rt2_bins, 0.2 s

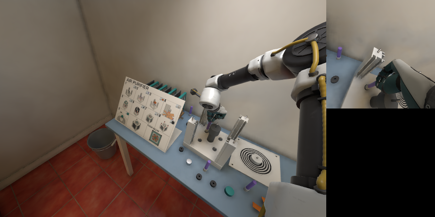R 464 -499 143, 2 -5 -100, 21 -98 5, 0, tips 16 39 124, 21 52 124, 5 53 123, -10 40 66, -21 39 60. Base. Head -24 34. Camera 122 -41 618, 70 -33 -63, -40 -91 4

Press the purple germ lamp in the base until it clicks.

0 128 128 124 128 128 128 255 128 128 128 128 128 128 128 128 128 128 128 128 128 128 128 128 128 128 128 128
